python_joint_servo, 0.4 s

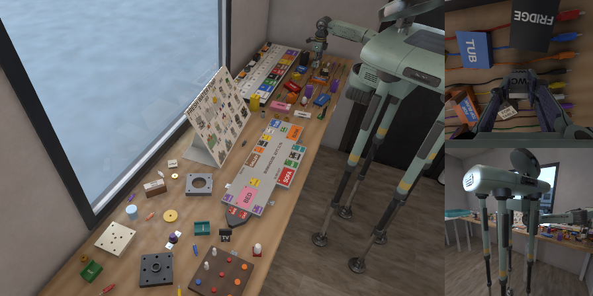R joints 82 102 -89 88 -78 91 -5, 672 -338 843, 0 0 -100, 19 -98 0, 31. Torso joints 582. Base. Camera -239 1324 1814, 53 -50 -69, -69 -72 0
arm.servo_j([1.430, 1.775, -1.554, 1.537, -1.366, 1.593, -0.083])
arm.gripper.move(0.031)
torso.move(0.582)
base.move(0.000, 0.000, 0.000)

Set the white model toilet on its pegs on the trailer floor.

arm.servo_j([1.449, 1.854, -1.455, 1.625, -1.280, 1.664, -0.110])
arm.gripper.move(0.023)
